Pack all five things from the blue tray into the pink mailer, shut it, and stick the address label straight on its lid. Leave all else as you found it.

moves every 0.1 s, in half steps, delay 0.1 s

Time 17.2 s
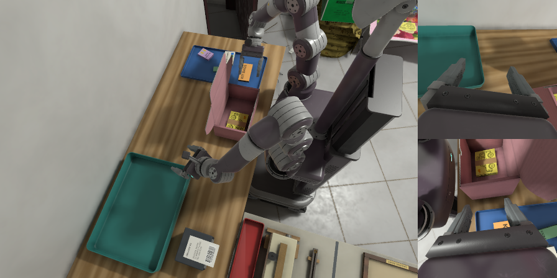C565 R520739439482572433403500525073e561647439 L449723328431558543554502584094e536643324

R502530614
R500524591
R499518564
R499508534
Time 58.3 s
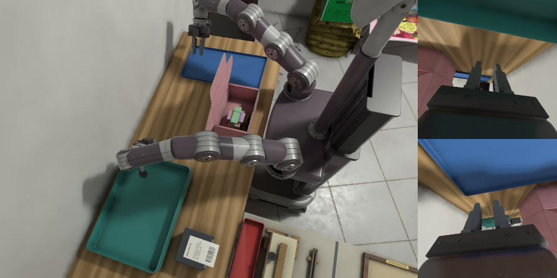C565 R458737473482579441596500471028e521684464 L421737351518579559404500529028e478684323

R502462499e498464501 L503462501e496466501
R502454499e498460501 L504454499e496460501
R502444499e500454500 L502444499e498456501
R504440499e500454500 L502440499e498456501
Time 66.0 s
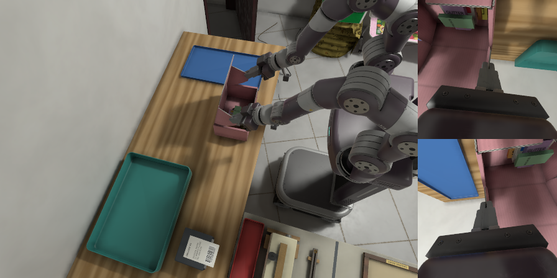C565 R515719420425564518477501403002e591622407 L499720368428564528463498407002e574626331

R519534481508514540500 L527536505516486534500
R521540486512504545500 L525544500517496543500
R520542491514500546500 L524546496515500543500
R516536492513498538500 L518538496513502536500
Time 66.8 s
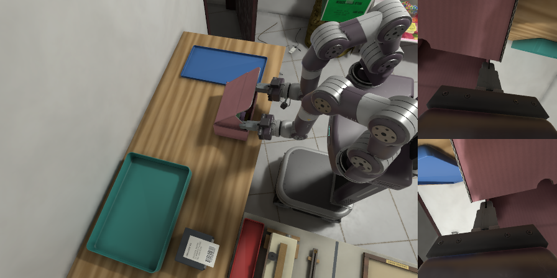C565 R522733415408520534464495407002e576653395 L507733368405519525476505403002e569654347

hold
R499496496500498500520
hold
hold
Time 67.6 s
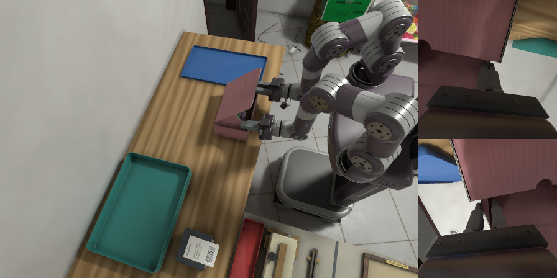C565 R522733415407520532466496406022e577653396 L507733368405519525475504403002e568654348

R542484494524446479500
R543478502527436475540
R534462518527432475540
R523444530528434477537
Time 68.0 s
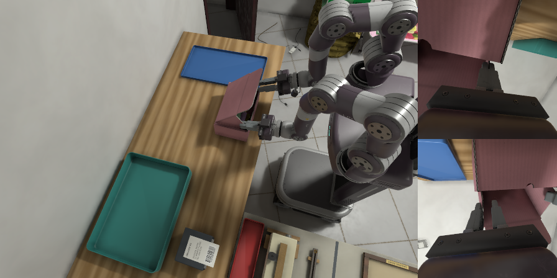C565 R529730414405531503502515401030e582644413 L507733368405519525475505403002e568655348

R512420521523448481500
R499400503516466486500
R491392486510480492500
R484390478509484495500
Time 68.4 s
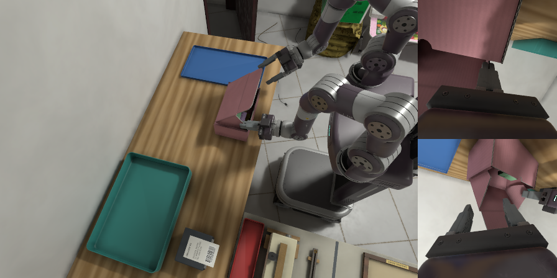C565 R532714418415546475540527413067e599622422 L507733369405519525475505403002e568654348

R474396469508482493500
R464404460509476490500
R451424445513468489500
R436448433518460485500
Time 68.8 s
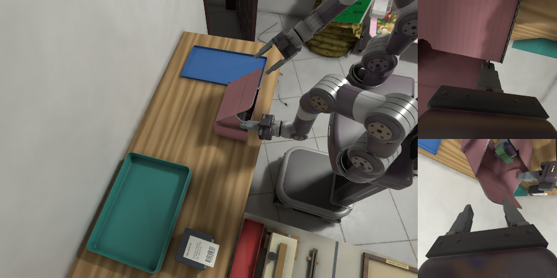C565 R527693411422552466554530421067e611608413 L507733368405519525475504403002e568654348

R427476426519456483500
R425498425519454483500
R424510423520454484500
R430518423520456484500
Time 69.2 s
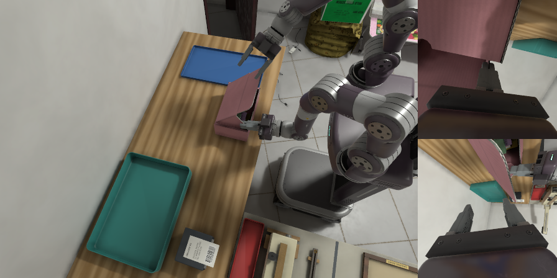C565 R512687397442567453579531447067e600608411 L507733368405519525475504403002e568654348

R464534434514464486500
R501548449510476492500
R530558466505488496500
R543566478
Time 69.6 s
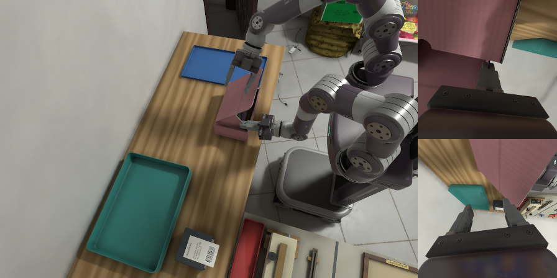C565 R504694383462578450592527473067e585614407 L507733368405519525475504403002e569654348

R536574489
R521580495
R504572499
R494556502
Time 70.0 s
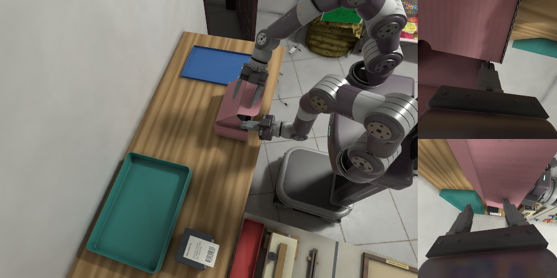C565 R510709380463578449593527474067e583618407 L507733368405518525475504403002e568655348

R498534501
hold
R506492498
R509482497
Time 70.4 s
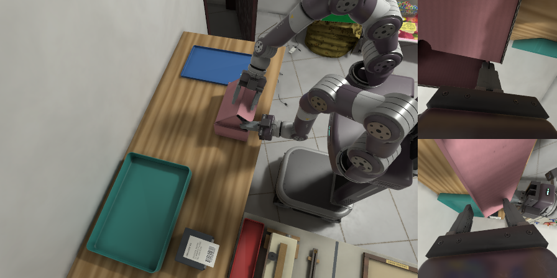C565 R509716380464578449593527474067e579621407 L507733368405518525475504403002e568655348

R508484497
hold
hold
hold
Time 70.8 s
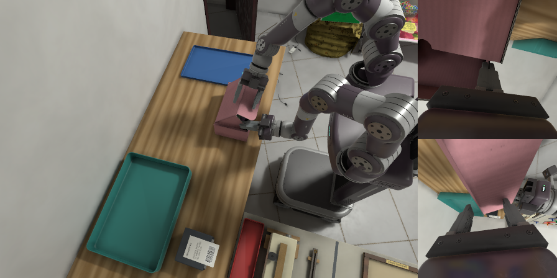C565 R511713380464578450593527474067e581619407 L507733368405519525475504403002e568654348

L502498499500500500518
hold
hold
hold
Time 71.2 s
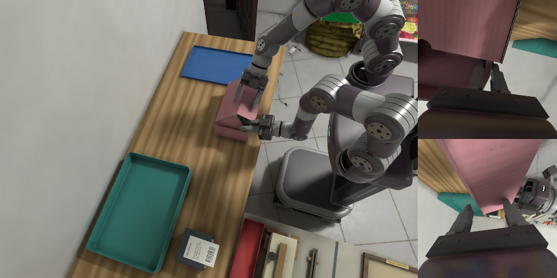C565 R511713380464578449593526474067e581619407 L507733368405519525475504403020e568654348

L508498497499506496500
L517496494495516493500
L525494491493524492500
L531492491492530490500
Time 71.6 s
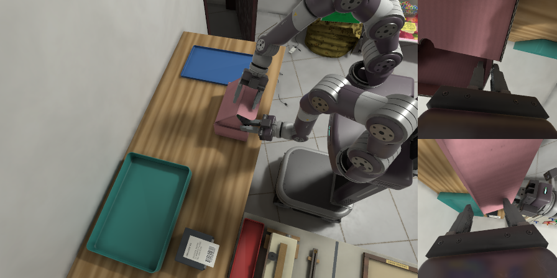C565 R511713380464578449593526474067e581619407 L509733368407522530470504405020e568652346

L532492489492534488500
L531492487490536489500
L512494479492532488500
L478496463492526490500
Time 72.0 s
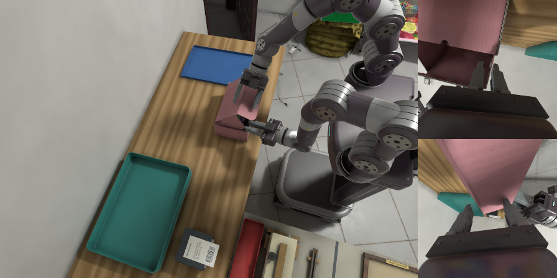C565 R511713380464578449593526474068e581620407 L515732365419531549449501414020e566645335

L454498467496518495480
L452502491497510497500
L461508516
L475512526
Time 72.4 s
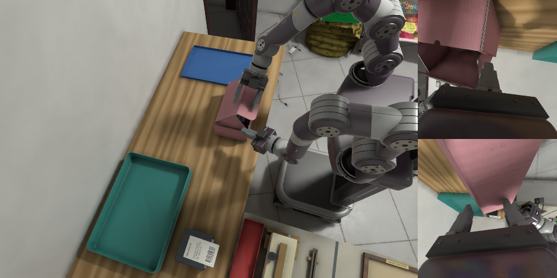C565 R511713380464578450593526474067e581619407 L508732360428537558437500422000e560642324

L486518522
L496524512
R501508502501500502496 L501520504
R501526504501504504500 L503508501
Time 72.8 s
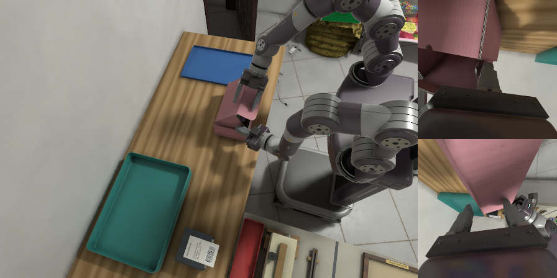C565 R511713380464578449593526474067e581619407 L504736365428538558437500422000e557646327

R501532502502506512500
R499522503505502521500
R496514501508500529494
R496514501511500532500
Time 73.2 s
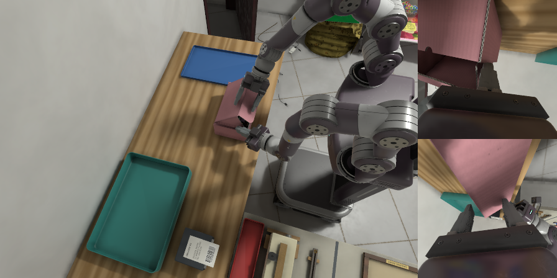C565 R511718380456576451590534473064e580622406 L504736365428536558437500422000e556647327

R496514501511500530500
R494512502509500525500
R495508504505500515500
R497504503
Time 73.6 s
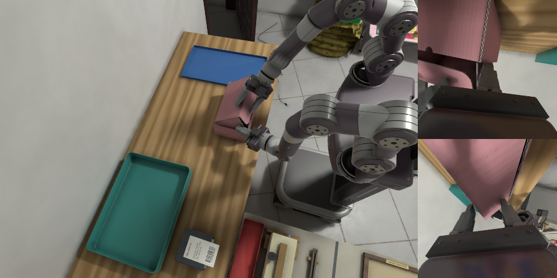C565 R510721380441568456581554476058e583625405 L504736365428536559437500422000e556647327

hold
hold
R497498499501500502500
hold
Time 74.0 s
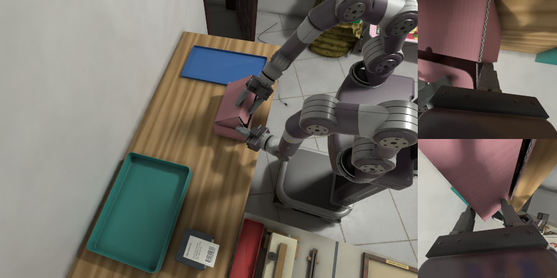C565 R510722381440567457579556476058e584626405 L504736365428536559437500422000e556647327

hold
R497506497500504506490
R498514494502506512479e499514492
R504520494502504506500
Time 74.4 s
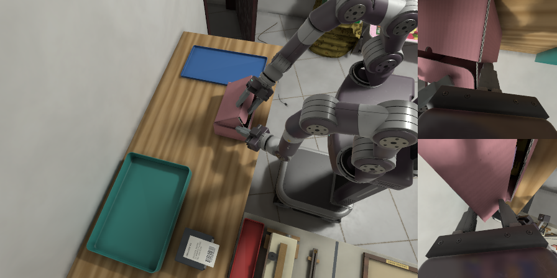C565 R510723380437565459577559475039e584627405 L504736365427536558437500422000e556647327

R513526493501500496500
R513524493496500489500
R509518495495500485528 L501504497
R511512494493500481500 L497490491499502498500
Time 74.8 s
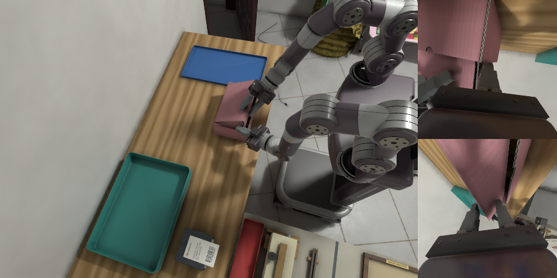C565 R512727380438567459578556473039e583629404 L504736365428536558437500422000e556647328

R513506493492500477500 L491474482499504498500
R517500494491500474500 L487458470
R521502495492498471504 L487452462498502501500
R523512494495498479500 L483450453
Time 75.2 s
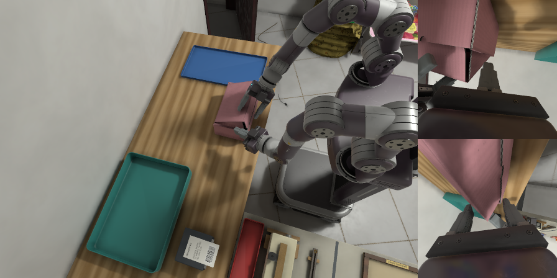C565 R515728378451574455587540471071e580627404 L501730360429537560436500423000e557643323

R523524494496500489500 L481450447500502500500
R521536493498500501500 L485458452
R519542493503500508500 L490468465
R516540497503500509500 L494482483
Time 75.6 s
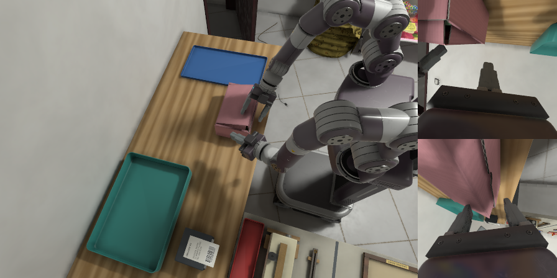C565 R518734377455576453589535470071e577628404 L498721350430538560435500424000e560634315

R512532498503500508500
R508526499502500506500
R508522499501500504500
R506514500
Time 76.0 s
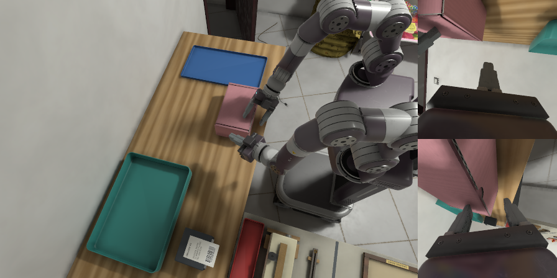C565 R520741376450574454587540471071e576634403 L497720348430538560435500424000e561633313

R504506501
hold
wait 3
L501498502
hold
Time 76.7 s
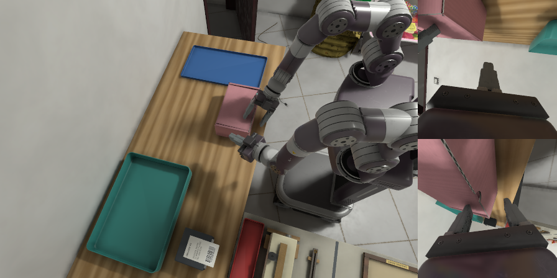C565 R520742376450574454586541471071e576636403 L497720348430538560435500424000e561633313

hold
hold
R503474508499500496460 L504472486494500502530
R498448520496500495460 L502452463489502506500
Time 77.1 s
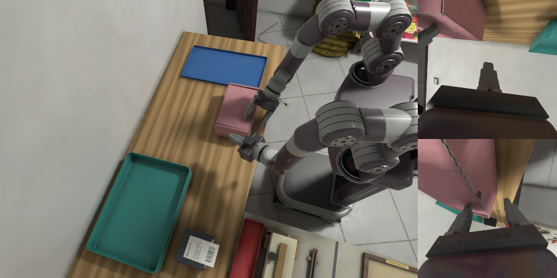C565 R520742377450574454587541471070e576636403 L497720348430538560435500424003e561633313

R488436551486498490460e511472513 L502470423477506512500e518470460
R481444583478496480469 L500502386466510516500
R475452604474494475500 L496520370458512519500
R477458610472494474500 L495524366454512520500
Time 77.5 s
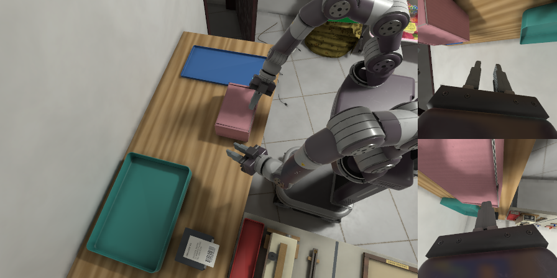C565 R518729389458573445591529469000e578629412 L497715329429542556432479430030e565628306

R479460609472494474500 L495524366454512520500
R484460603474494475500 L499522365454512520500
R487466583481496481500 L498522363454512520500
R490476556487496488500 L496522363452512521500
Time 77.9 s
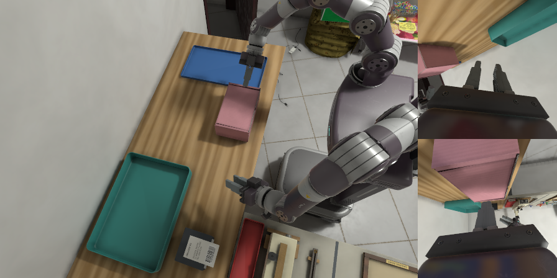C565 R513721411474567430595506470000e573633429 L496721301427549548432448449030e565631292

R495488529493498492500 L497524361452512521500
R500494511 L497522361452512521500
L496522362454510520500
L496520363454510520500
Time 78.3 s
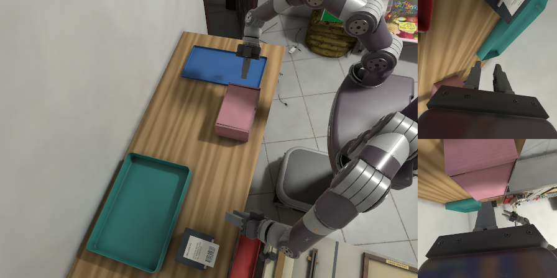C565 R512719417478565427596500471000e572637435 L495725272423551538438425477030e566637279

L497520365454510520500
L498518369456510520500
L499516394465508515500
L499510426476504511500
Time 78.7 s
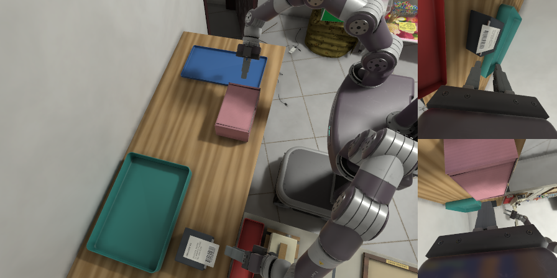C565 R512719417478565427596500471000e572637435 L494730244419551529449414507030e567648266

L501504460486500507500
L502500487
hold
L503498501500500500500
